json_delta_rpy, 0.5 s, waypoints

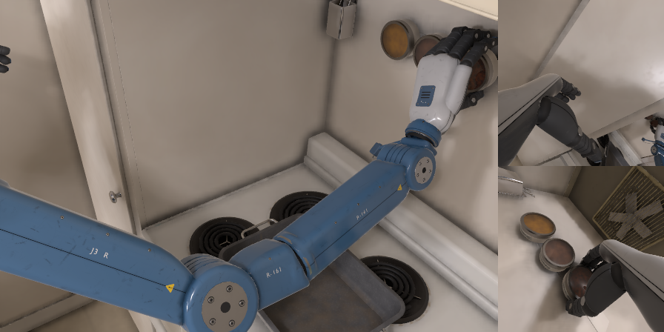R 737 -1016 479, 71 -70 0, 30 30 91, 82, tips 22 11 177, 30 114 178, 6 114 178, -18 113 173, -39 116 155. L 589 10 451, 5 -96 -26, -99 -8 14, 136, tips 21 15 175, 30 -148 177, 6 -149 178, -18 -150 173, -40 -147 146. Camera -230 -758 911, 78 16 -61, 21 -98 0

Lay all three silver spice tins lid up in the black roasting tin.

{"right": {"position": {"x": 1.6, "y": -1.8, "z": 0.0}, "rotation": {"roll": 0.2, "pitch": 0.2, "yaw": -0.1}, "grip": 0.48, "thumb": {"thumb_x": 1.0, "thumb_y": 18.9, "thumb_z": -1.1}, "index": {"index_x": 0.2, "index_y": -10.0, "index_z": -0.5}, "middle": {"middle_x": 0.0, "middle_y": -4.3, "middle_z": -0.6}, "ring": {"ring_x": 0.0, "ring_y": -4.0, "ring_z": 0.0}, "little": {"little_x": 0.1, "little_y": -3.2, "little_z": 0.0}}, "left": {"position": {"x": 0.5, "y": -0.1, "z": 0.0}, "rotation": {"roll": -0.1, "pitch": 0.0, "yaw": 0.0}}}
